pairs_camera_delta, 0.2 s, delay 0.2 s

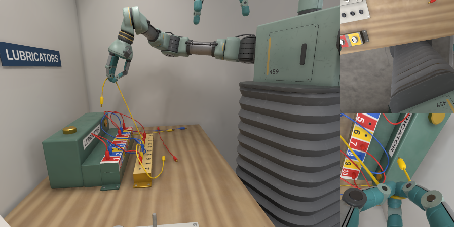R -233 -142 781, -39 89 22, -92 -38 -8, 0, tips 0 -9 147, 4 0 147, -6 -1 148. L 111 -263 509, 3 97 23, -40 -20 89, 142, tips 0 82 147, 71 -41 147, -71 -41 147. Base. Camera 384, -3 -97 -23

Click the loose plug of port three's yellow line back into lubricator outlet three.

R: position x=-1 y=-3 z=-1 rotation rx=+0.0 ry=+0.0 rz=+0.1 grip=+56 thumb thumb_x=+0 thumb_y=+34 thumb_z=-26 index index_x=-38 index_y=-20 index_z=-43 middle middle_x=+42 middle_y=-20 middle_z=-45 | L: position x=+0 y=+0 z=+0 rotation rx=+0.1 ry=+0.0 rz=+0.0 | base forward=+0 left=+0 turn_left=+0.0
